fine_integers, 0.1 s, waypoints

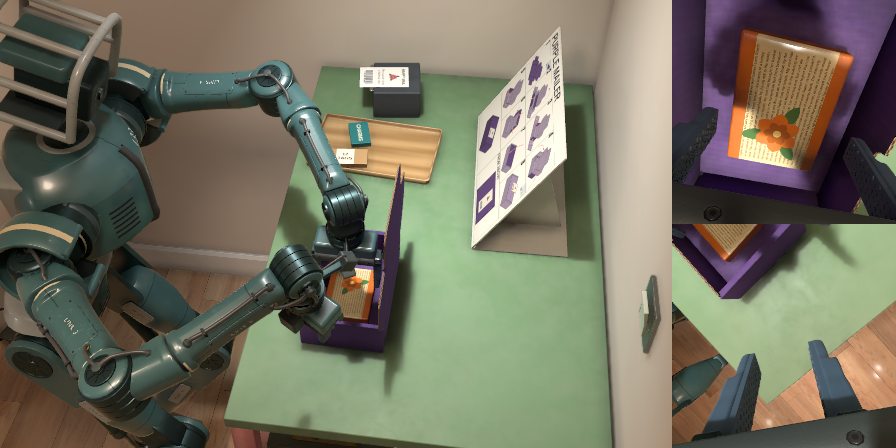R 500 -241 209, 2 27 -96, 85 -50 -13, 39. L 521 -10 68, 0 8 -100, -100 3 0, 100. Base. Camera 713 -1127 1391, -13 68 -72, 99 15 -3
49975,-24078,20905,-25310,-14182,-2190,3926,52143,-1034,6783,-21469,22107,861,9978,0,0,0

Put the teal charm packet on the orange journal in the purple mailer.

49958,-24060,20816,-25327,-14135,-2251,3926,52143,-1034,9783,-21466,22108,880,9978,-34,23,-2
